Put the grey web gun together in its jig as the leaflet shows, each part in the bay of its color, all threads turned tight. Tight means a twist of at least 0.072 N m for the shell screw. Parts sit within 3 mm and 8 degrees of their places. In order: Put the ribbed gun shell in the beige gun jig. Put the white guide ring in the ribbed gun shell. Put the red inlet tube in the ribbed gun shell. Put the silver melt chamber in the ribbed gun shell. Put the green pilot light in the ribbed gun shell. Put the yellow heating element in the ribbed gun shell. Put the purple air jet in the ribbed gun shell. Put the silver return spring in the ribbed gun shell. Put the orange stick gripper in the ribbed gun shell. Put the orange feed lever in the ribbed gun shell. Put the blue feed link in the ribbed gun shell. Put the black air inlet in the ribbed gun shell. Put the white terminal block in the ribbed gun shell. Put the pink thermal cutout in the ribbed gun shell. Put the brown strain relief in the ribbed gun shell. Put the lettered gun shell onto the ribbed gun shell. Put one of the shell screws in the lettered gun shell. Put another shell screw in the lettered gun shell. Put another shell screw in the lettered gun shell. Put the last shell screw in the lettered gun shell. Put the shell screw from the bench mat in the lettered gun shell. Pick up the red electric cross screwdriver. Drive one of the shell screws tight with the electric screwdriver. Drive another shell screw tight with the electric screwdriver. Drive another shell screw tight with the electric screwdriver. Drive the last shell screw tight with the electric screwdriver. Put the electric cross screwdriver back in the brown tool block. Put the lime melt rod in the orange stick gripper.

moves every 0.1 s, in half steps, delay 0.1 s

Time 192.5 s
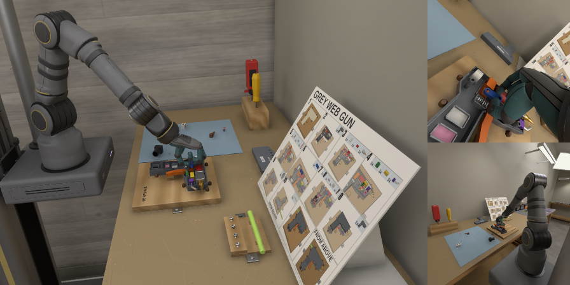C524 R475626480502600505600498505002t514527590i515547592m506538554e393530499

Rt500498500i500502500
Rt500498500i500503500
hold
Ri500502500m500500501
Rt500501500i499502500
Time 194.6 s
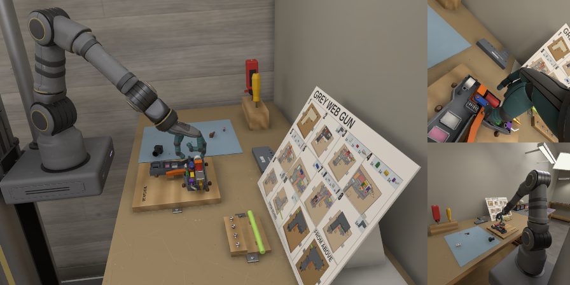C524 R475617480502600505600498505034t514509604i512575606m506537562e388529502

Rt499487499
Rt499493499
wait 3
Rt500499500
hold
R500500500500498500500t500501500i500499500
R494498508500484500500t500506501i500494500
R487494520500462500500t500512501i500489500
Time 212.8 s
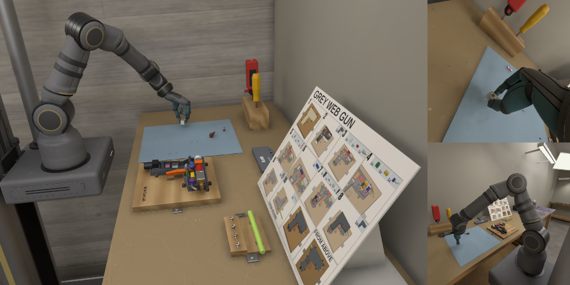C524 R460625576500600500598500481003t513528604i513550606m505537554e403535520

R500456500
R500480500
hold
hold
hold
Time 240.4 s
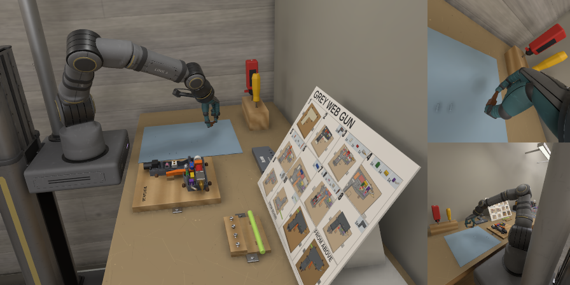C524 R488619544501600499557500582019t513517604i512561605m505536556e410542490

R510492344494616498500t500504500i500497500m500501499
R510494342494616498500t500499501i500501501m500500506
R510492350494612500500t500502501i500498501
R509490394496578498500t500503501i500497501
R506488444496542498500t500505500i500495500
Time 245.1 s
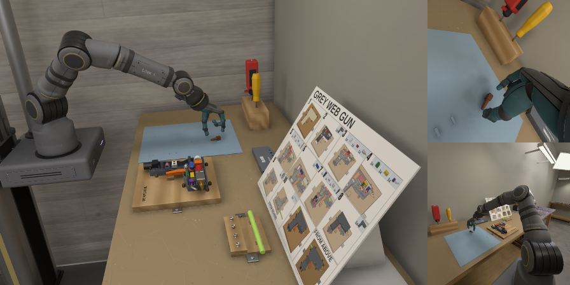C524 R490626543500600500591500543030t512510605i513569606m505536563e399547510

R502532498
R500536500
R500530500
hold
hold
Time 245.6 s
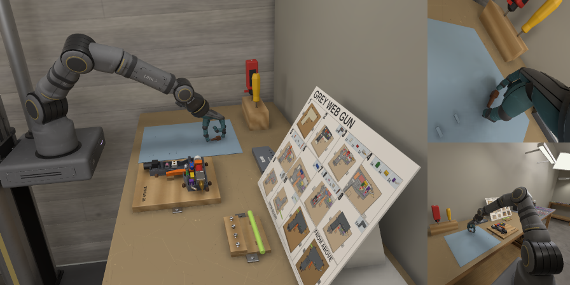C524 R490632543501600500590500543030t512510605i513569606m505536563e401549510

hold
hold
Rt500505500i500495500
hold
Ri500495500
Rt500504500i500494500
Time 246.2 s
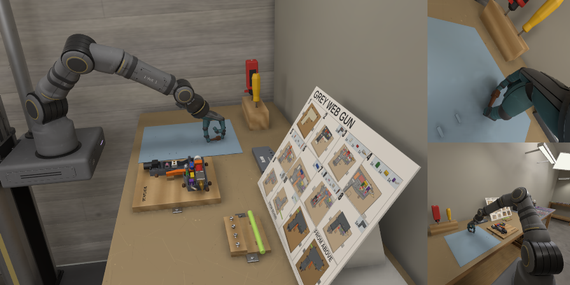C524 R490632543501600500590499543024t513514605i513565606m505536563e401549510

Rt500504500i500494500
Rt500504500i500494500
Rt500502499i500496499
Rt501505499i501494499m500500498
Rm500500497
Rt501507499i501493499
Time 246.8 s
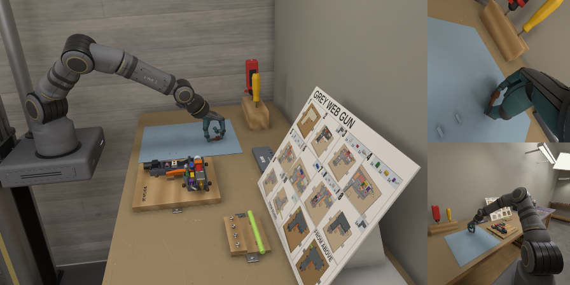C524 R490632543501600500590499543020t513515604i513560606m505536562e401549510

Rt500507499m500500497
Rm500500497
hold
hold
R500484500m500501498
R500472500
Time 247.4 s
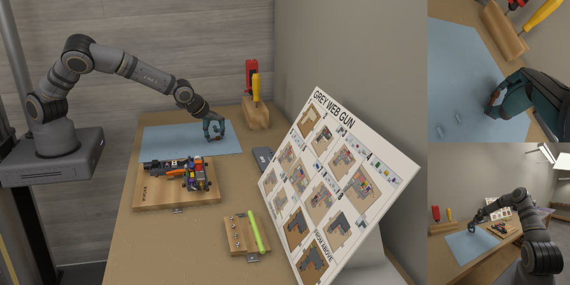C524 R490632543501600500590499543020t513516604i513560606m505537557e401549510

R500472500
hold
hold
hold
hold
R500474498
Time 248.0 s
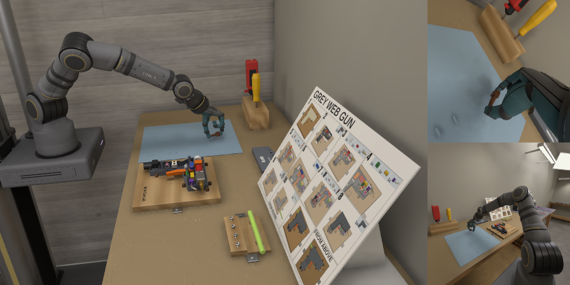C524 R490629543501600500590499543020t513516604i513560606m505538556e400548510

R498450494
R485434478504502502500
R469438455506506504500
R446450425510512506500
R429460402512516506500e415472450
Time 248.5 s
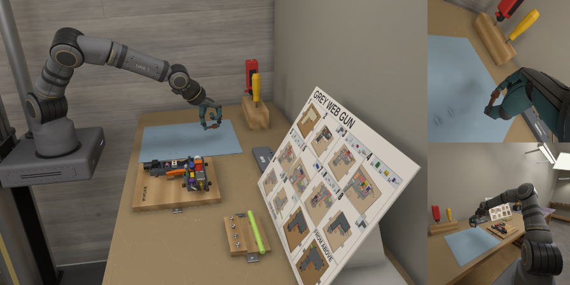C524 R487619539500600502591499542020t513516604i513560606m505538556e395544509

R417470386512518506500
R413478380514518506500
R411486378514518506500
R411494378514518506500
R411502378514518506500
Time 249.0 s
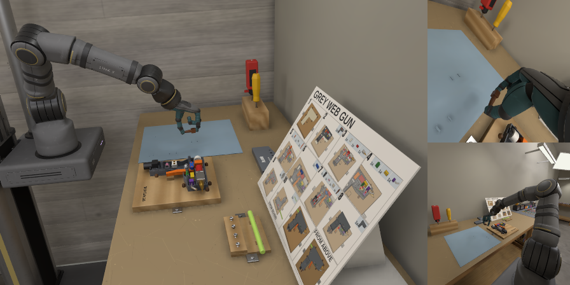C524 R470613516497599512596499529020t513516604i513560606m505538556e376539499

R411512378516518506500
R413520378516520504500
R415524382516518504500
R423526396512516504500
R438528414510514504500
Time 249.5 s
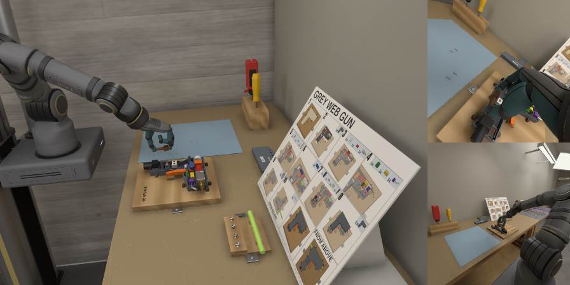C524 R451616491497597523599499516020t513516604i513560606m505538556e358542491

R460534445
R479536471
R494528490502502500500
hold
R500506500
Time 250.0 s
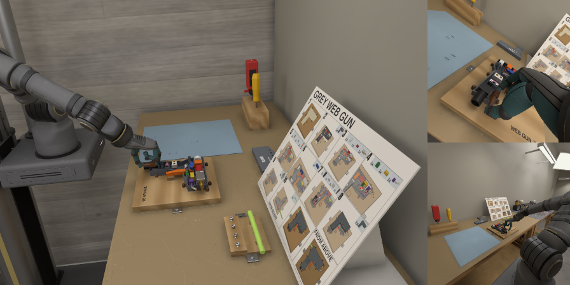C524 R444623482498596527599499511020t513516604i513560606m505538556e352547486

hold
hold
hold
R502504502
R502508502498502500500
R502512502
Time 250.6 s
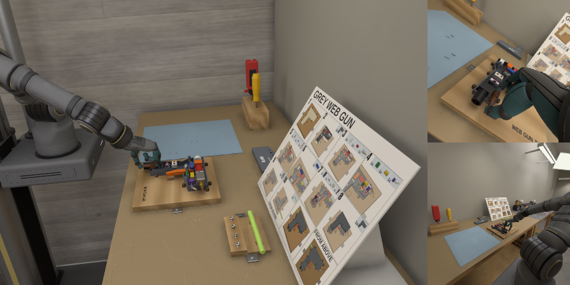C524 R444623482498596527599499511020t513516604i513560606m505538556e351547486

R502510500
hold
hold
R502502498
R502502496
R502502496498500500500
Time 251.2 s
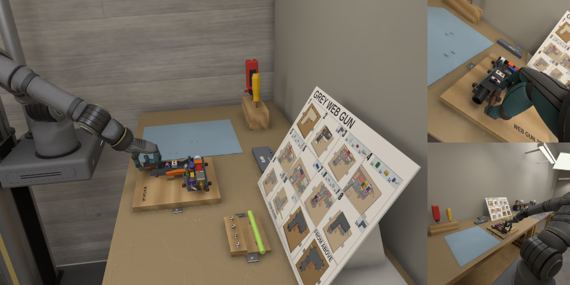C524 R444625482498596527600499510020t513516604i513560606m505538556e352547486

R502500498494500500500
R500500502482500499500
R500500506470500497500
R502500508466500497500
R506500510470500497500
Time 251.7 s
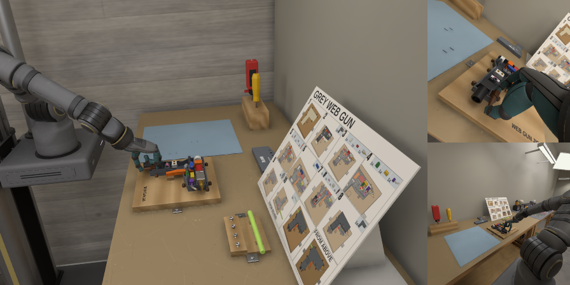C524 R444625481499598521600499510020t513516604i513560606m505538556e352545488

R506502508480500495500t502506499
R502502504490500490500
R498504502498500486500
R498504500502500486500
R498504500502500490500
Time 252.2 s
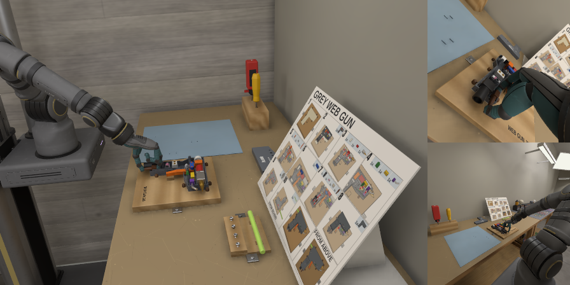C524 R445626482504600505599495510021t514515604i513560606m505538556e352541492

Rt499506500i500494499
hold
hold
hold
hold
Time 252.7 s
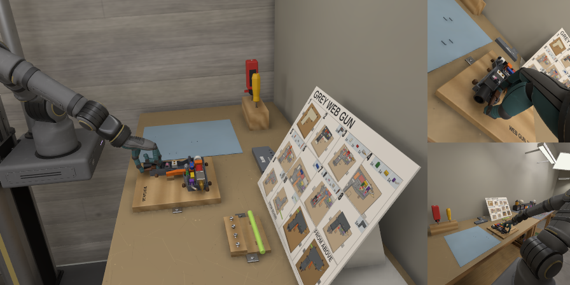C524 R444626482509599505599491510021t513515605i513560606m505538556e349543491

hold
hold
R502502500
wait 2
Rt500505499i500495499
Rt500502500i500498500
Rt500499500i500501500
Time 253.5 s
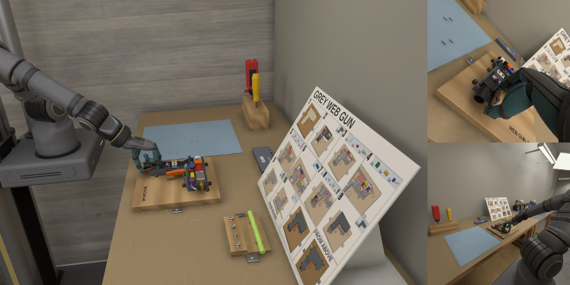C524 R444626482509599505599491510021t513515605i512560606m505538556e349543491

Rt500499500i500502500
Rt500498500i500502500
Rt500497500i500503500
Rt500495500i500506500m500500501
Rt500498500m500499504
Ri500503500
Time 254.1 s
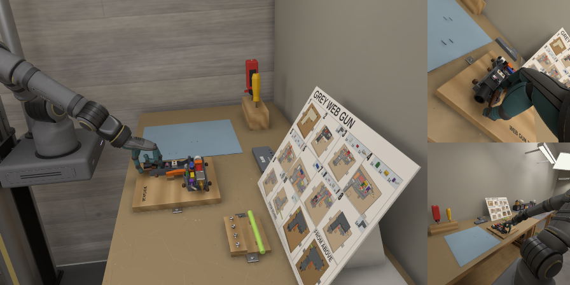C524 R444626482509599505599491510027t513511605i512564606m505538556e349543491

Rt500502500m500500504
R502496500m500500503
R502480500
R502462500m500500502
R500452500i500499500
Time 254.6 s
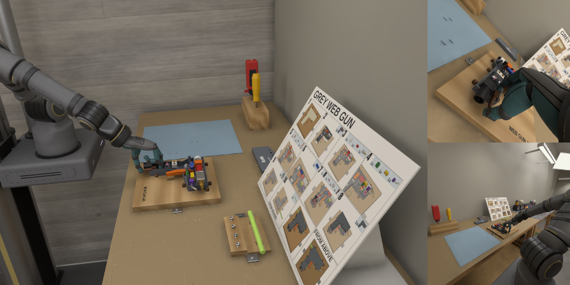C524 R444626482509599505599491510028t513512605i512567606m505537561e349543491

R500452502
R500466502
hold
R502494500
hold
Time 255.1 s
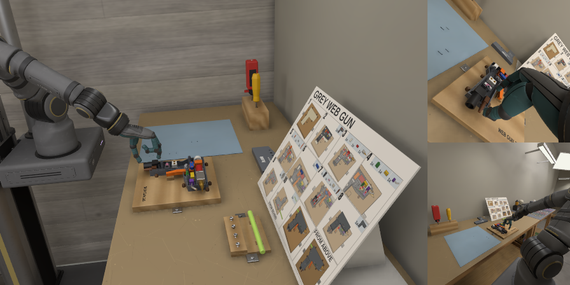C524 R444617483509599505599491510027t513512605i512566606m505537562e347540495

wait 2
Rt500499500i501501500
Rt500495501i501507501m499500510
Rt500487500i503515500m498511528
Rt500481499i504518499m498537540
Rt500483498i504515498m499549532
Ri503509498m500537514
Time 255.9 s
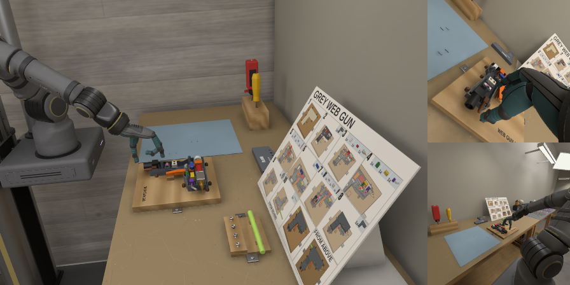C524 R444617482509599505599491510050t513500606i515580606m504547591e347540495

Rm500521501
Rm500510499
hold
Rt500499500
hold
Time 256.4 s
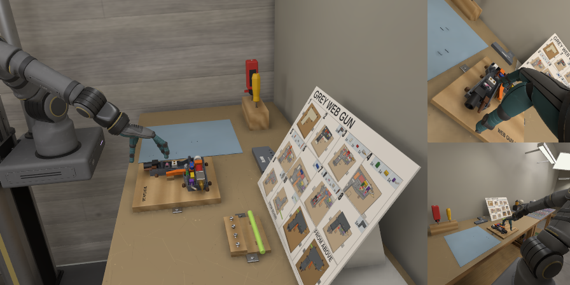C524 R444617482509599505599491510081t513490603i518586605m503589605e347540495

hold
B504498500
B515493500
B529486500
B541480500
B546477500
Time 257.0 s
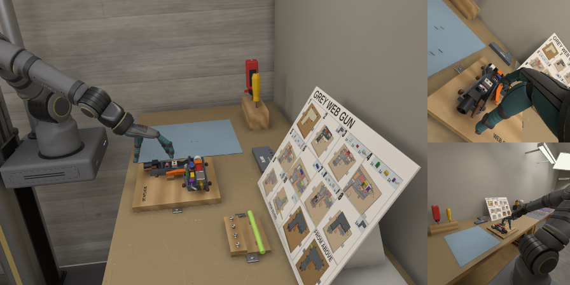C524 R450617481509599505599491510081t513489603i518586605m503589605e353540492

B544479500
B535483500
B522490500
hold
hold
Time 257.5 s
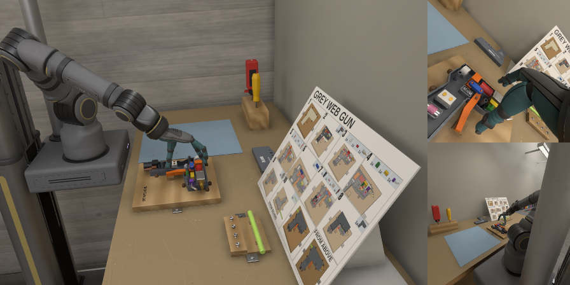C524 R472618473508600505599491510081t513489603i518586605m503589605e374540485

hold
hold
hold
hold
hold
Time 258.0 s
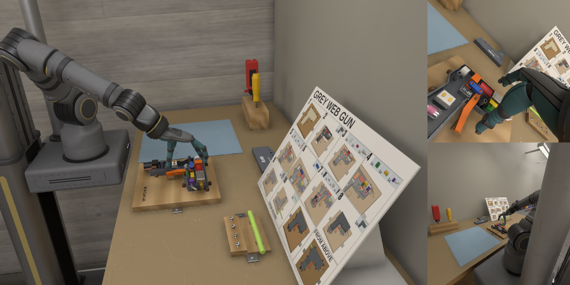C524 R471617473509599505599491510081t513489603i518586605m503589605e374540485

R530494513t500502501i500501500m500499500
R561486526498500502500t500507502i500498501m500498501
R599478545496500504500t500503501i500499500m500498500
R626476557496500506500t500503501i500498501m500498500
R642478566496500506500t500504501i500498501m500497500
R650486568496500506500t500501500i500503499m500501500
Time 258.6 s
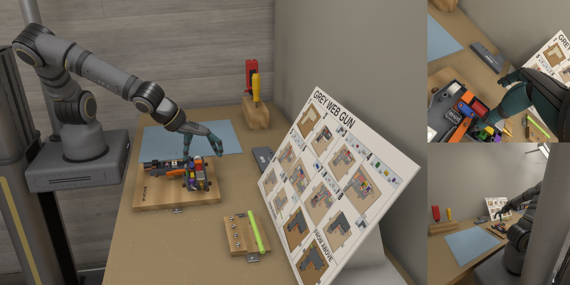C524 R485615479506600504599493510079t513494605i518583606m503587605e387538487

R650500570496500504500t500498500m500499500
R648516568494500504500i500503499
R644530566494500504500
R636540562494500506500
R603550549
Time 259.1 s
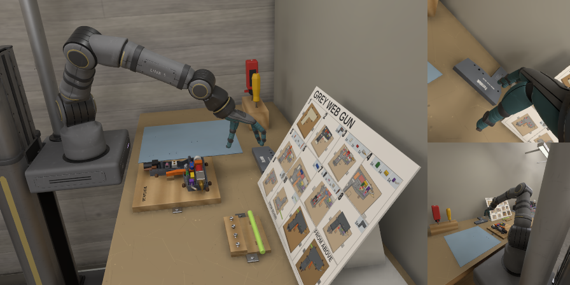C524 R515615492502600502599498511079t513493604i518584606m503586605e415543492

R567554532
R532542515
hold
hold
hold
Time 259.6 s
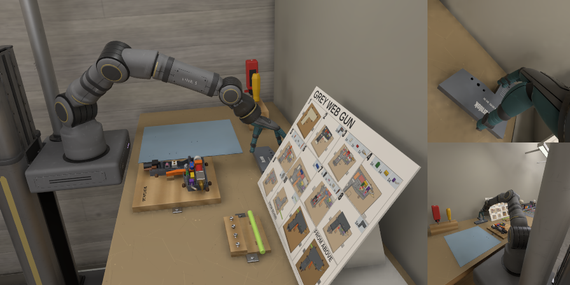C524 R530624499500600500599500511079t513493604i518583606m503586605e429553496

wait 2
R500500498
R500502498
R500518498
R500534498
R500546498
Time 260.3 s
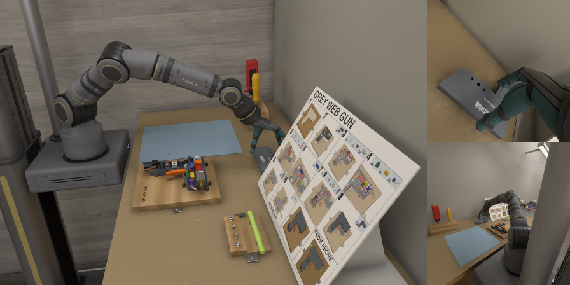C524 R530624499500600500599500511079t513493604i518583606m503586605e429554496

R500544500
R498532500
Rt500504500i500501499m500497500
Rt500506500i500499499m501493501
Rt500506500i500500499
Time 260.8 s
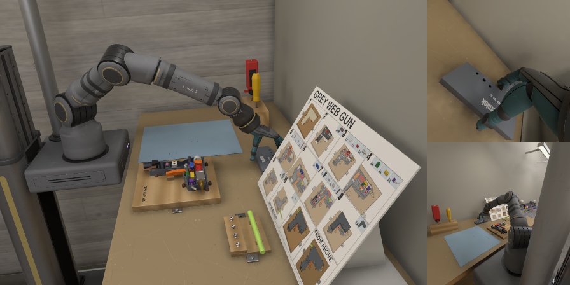C524 R530630499503600500599497511078t513494604i517583606m503586604e430555495

Rt500505500i500501499m500492502
Rt500506500i500503498m500491502
Rt500506500i500503498
Rt500501500i500508498
hold
hold
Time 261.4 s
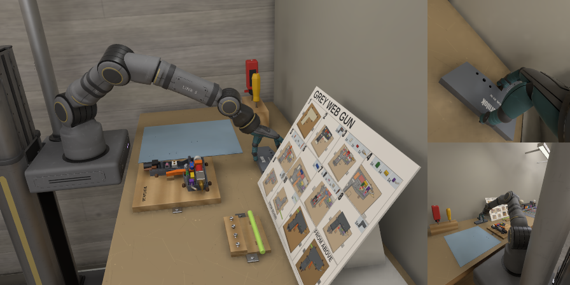C524 R530630499503600499599497511070t513501604i517583606m503585603e430555495

hold
Rt500510501i500496501m501494502
hold
hold
Rm500493502
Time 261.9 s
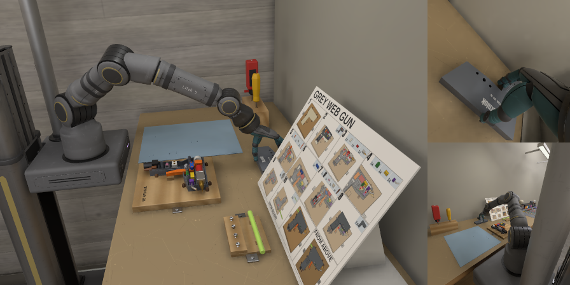C524 R530630499503600499599497511069t513503605i517583606m503586603e430555495

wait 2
Rt500506500m500493502
Rt500499501i500501500m500496502
Rt500492500i500503499m500498502
Rt500490499m500499501
Rm501499502
hold
R500508500m501499503
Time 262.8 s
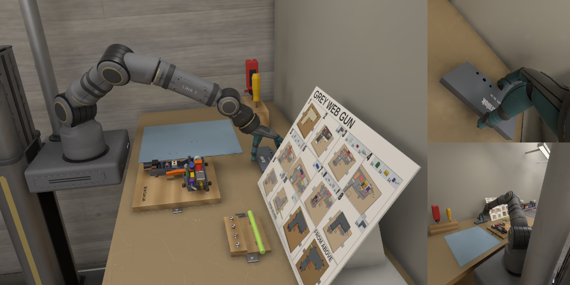C524 R530630499503600499599497511077t513494604i517582606m503586603e430555495

R500492500
R500476500
R500462500m500499502
R500460500m500499500
hold
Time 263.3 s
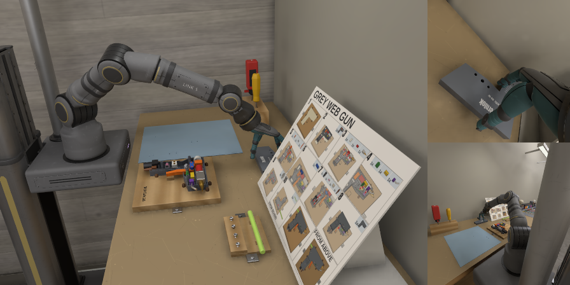C524 R530627499501600500599499511078t513493604i517582606m504586606e430554496

Rm500500499
hold
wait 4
R498498500
hold
hold
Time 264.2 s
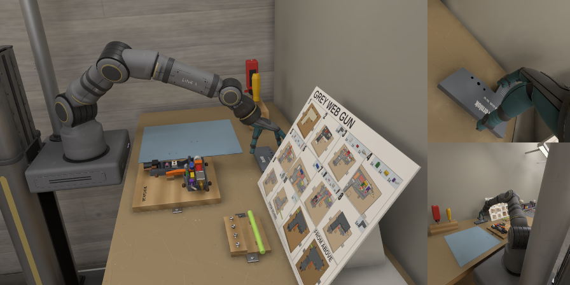C524 R530624499500600500599500511078t513493604i517582606m504585606e429553496

hold
R500518506e504508494
R500536510
R500548510
R502546506
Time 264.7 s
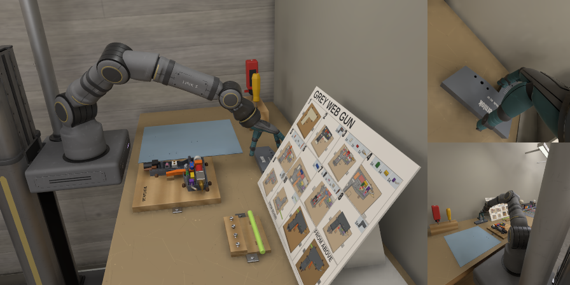C524 R529627499500600500599500511078t513493604i517582606m504585606e430554496

R500532502
hold
hold
hold
R500500500t500505501i501503499m500498500
Rt500507501i501501499m500496500
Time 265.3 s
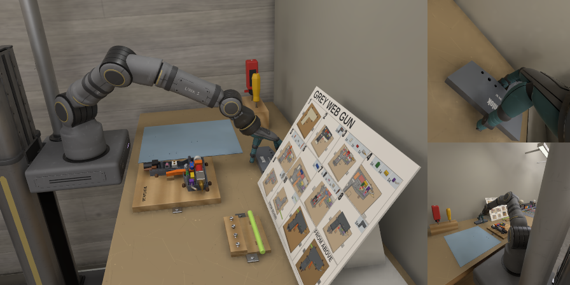C524 R529632500500600500599500511078t513493604i517582606m504585606e431556495

Ri500501499m500496500
Rt500504500i500501499m500496500
Rt500503500i500502499m500495500
Rt500503500i500503499m500495500
Rt500503500i500508498m500495500
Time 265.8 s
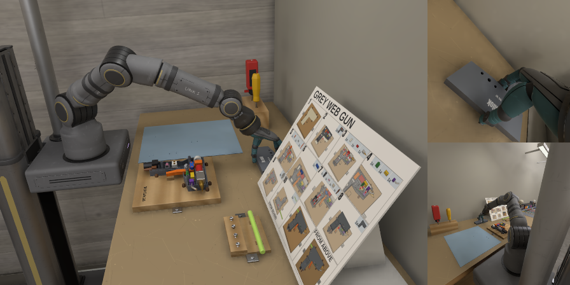C524 R529632500500600500599500511067t513500605i517579607m504580605e431556495

Rt500503500m500495500
Rt500498500m500499500
Rt500508501i500497501m500497500
Rt501519499i500488502m500494499
Rt501528497i500483503m500491499
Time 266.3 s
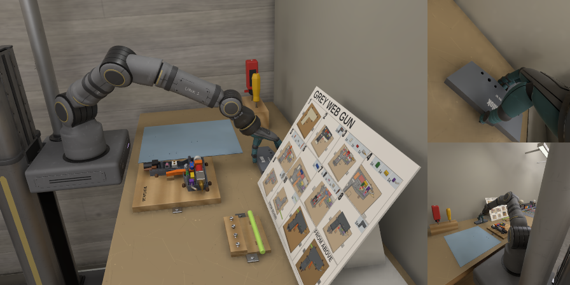C524 R529632500500600500599500511064t513503605i517584606m504576606e431556495

Rt501524498i500487502m500489499
Rt500523497i500488501m500485498
Ri499487501
Rt500524496
hold
hold
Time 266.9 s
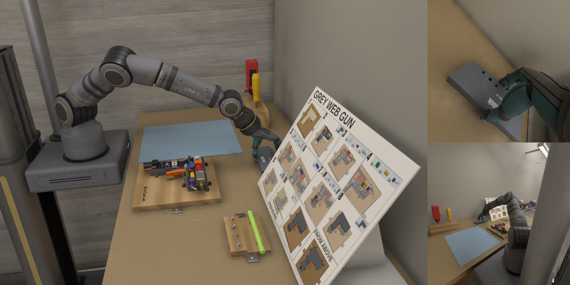C524 R529632500500600500599500511058t513506605i517577607m503576605e431556495

R500472500
R500446500
R494420500
R482416503500504500500
R448426509500512500500
R410444517500522500500
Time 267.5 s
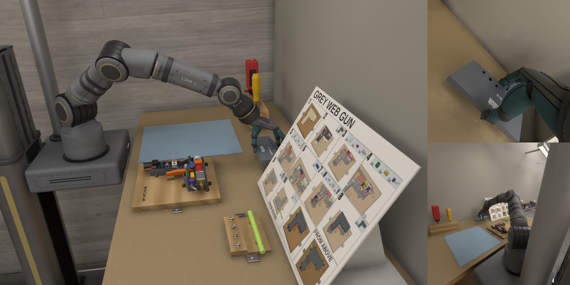C524 R529622500500600500599500510058t513506605i517577607m503576605e428552496

R378462519500530500500
R363470522502536500500
R357476520502546502500t500525497i500490501
R362480516502558502500
R386484511502572502500
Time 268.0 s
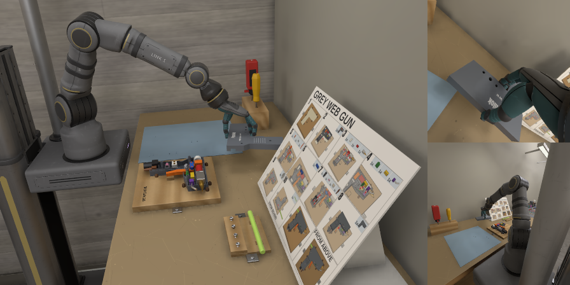C524 R509613504501600500600499492058t513506605i517577607m503576605e408533509

R418488502502582500500
R450492493502588500500
R472494485500592498500
R481498479500592498500
R485500474500592498500
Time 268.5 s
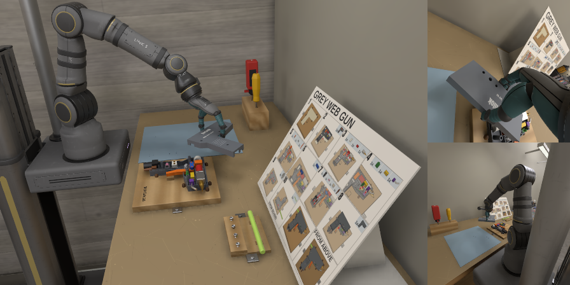C524 R489611505501600502582501442058t513506605i517577607m503576605e396527522

R485504468500590498500
R485506466500590498500
R485508464498590498500e553518480
R485510462498590498500
R485510460498590498500
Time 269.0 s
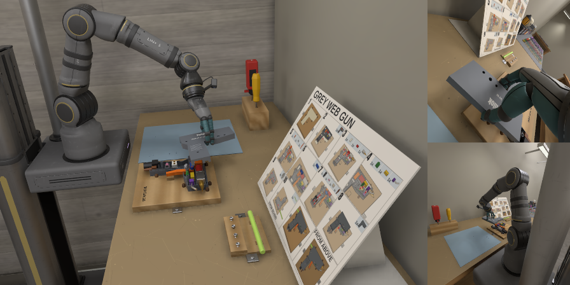C524 R485612499503600501523500403058t513506605i517577607m503576605e405530520

R485510460500590498500
R485510462500590498500
R485510462500588500500
R485510462498588500500t499525497m501487499
R485510462498588500500
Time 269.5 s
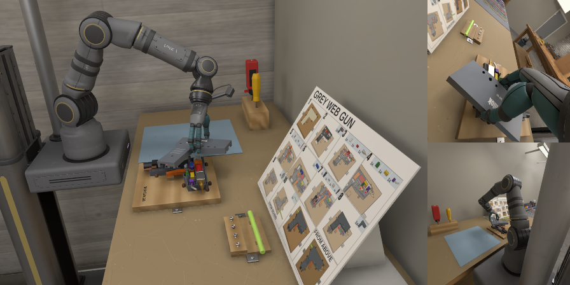C524 R482614491505600498458500409058t513506605i517577607m503576605e416535516

R485510462498590500500
R485510462498590498500e541540467
R485510462498588500500
R485510462498584500500
R487514468498568500500
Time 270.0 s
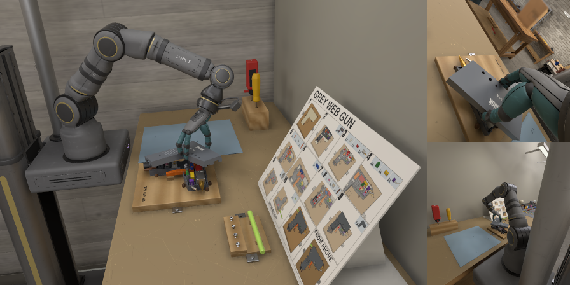C524 R478616483503600494412500453059t511506605i517577607m504577605e426543510

R489518478498550500500
R494516488500528500500t502525497
R498508494500514500500
hold
hold
